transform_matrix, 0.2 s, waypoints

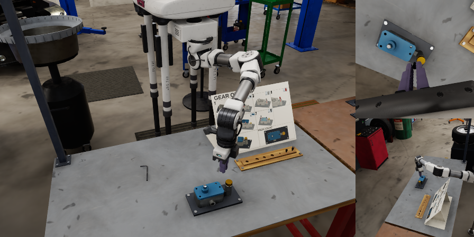R 832 -196 159, -1 0 -100, -57 82 1, 8. Base. Camera 1452 -618 872, -78 31 -55, 39 92 -3
matrix: -0.819 -0.574 -0.013 0.832 -0.574 0.819 0.003 -0.196 0.009 0.010 -1.000 0.159; gripper: 0.008
base: 0.000 0.000 0.000

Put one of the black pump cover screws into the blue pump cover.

matrix: -0.782 -0.623 -0.008 0.836 -0.623 0.782 0.009 -0.208 0.001 0.013 -1.000 0.121; gripper: 0.000
